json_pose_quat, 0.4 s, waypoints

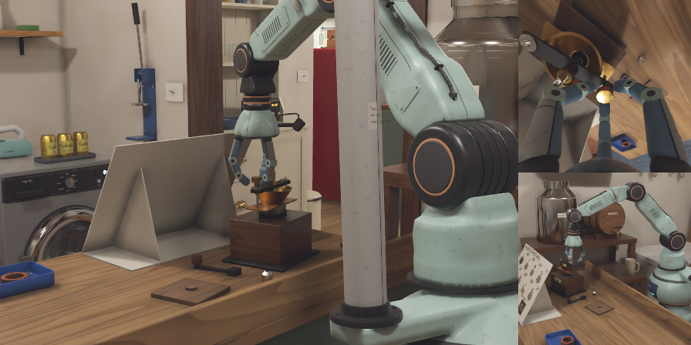R 573 31 190, 0 -1 -100, -60 80 0, 31, tips 0 -24 146, 20 12 147, -21 12 146. Base. Camera -766 710 457, 88 -45 -17, -46 -89 -1
{"arm": {"position": [0.573, 0.031, 0.190], "rotation": [0.001, 0.317, -0.948, 0.003], "gripper": 0.031, "thumb": [0.000, -0.024, 0.146], "index": [0.020, 0.012, 0.147], "middle": [-0.021, 0.012, 0.146]}, "base": [0.000, 0.000, 0.000]}

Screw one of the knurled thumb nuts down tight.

{"arm": {"position": [0.573, 0.030, 0.190], "rotation": [0.001, 0.315, -0.949, 0.003], "gripper": 0.019, "thumb": [0.000, -0.016, 0.146], "index": [0.015, 0.009, 0.147], "middle": [-0.017, 0.010, 0.147]}}
